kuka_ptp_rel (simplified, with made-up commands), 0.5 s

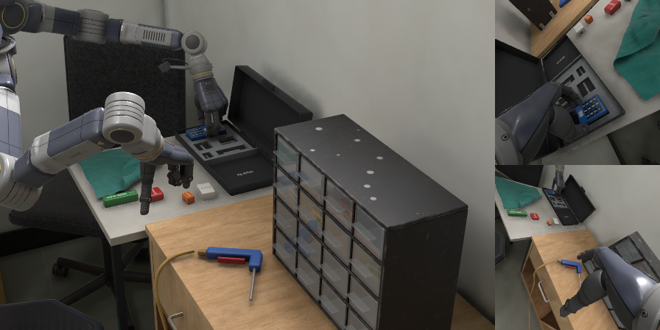R joints 78 72 -40 65 85 -111 -64, 407 -523 225, 0 0 -100, 67 74 0, 96, tips 15 -12 123, 23 106 124, 6 106 125, -10 40 66, -22 39 60. L joints 36 68 -83 56 93 -66 -61, 587 182 12, -1 13 -99, -27 95 13, 39, tips 15 -19 124, 23 -73 125, 6 -73 125, -10 -43 56, -22 -42 51. Torso joints 553. Base. Camera 314 -1838 996, 17 86 -48, 98 -19 0

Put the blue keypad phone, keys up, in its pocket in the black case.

L: PTP_REL {A1 -1.37, A2 -0.14, A3 0.71, A4 -2.81, A5 1.08, A6 -1.05, A7 -1.25}
L: GRIP(25.4)
L: SET_thumb({thumb_x -1.3, thumb_y 12.4, thumb_z 3.0})
L: SET_index({index_x 0.9, index_y -6.6, index_z 1.7})
L: SET_middle({middle_x 0.2, middle_y -6.9, middle_z 2.3})
